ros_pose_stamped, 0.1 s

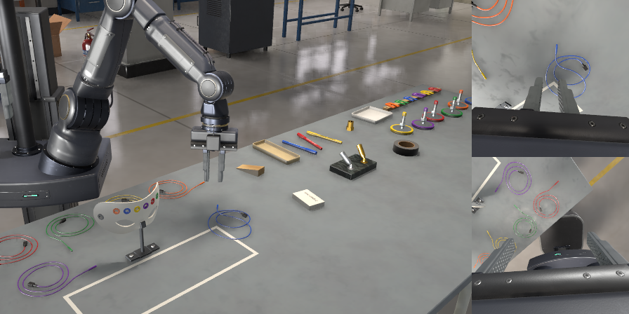R 438 79 326, 0 0 -100, 0 -100 0, 110. L 298 551 104, 16 -2 -99, 12 99 -1, 22. Camera 1407 506 687, -90 8 -43, 8 100 3
right_pose: {position: {x: 0.4382, y: 0.0794, z: 0.3263}, orientation: {x: 1.000, y: 0.001, z: -0.001, w: 0.001}}
right_gripper: {position: 0.1100}
left_pose: {position: {x: 0.2980, y: 0.5509, z: 0.1040}, orientation: {x: 0.059, y: 0.995, z: -0.007, w: 0.078}}
left_gripper: {position: 0.0225}

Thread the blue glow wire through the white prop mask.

right_pose: {position: {x: 0.4382, y: 0.0792, z: 0.3261}, orientation: {x: 1.000, y: 0.000, z: -0.001, w: 0.000}}
left_pose: {position: {x: 0.2987, y: 0.5592, z: 0.0618}, orientation: {x: 0.060, y: 0.994, z: -0.004, w: 0.087}}
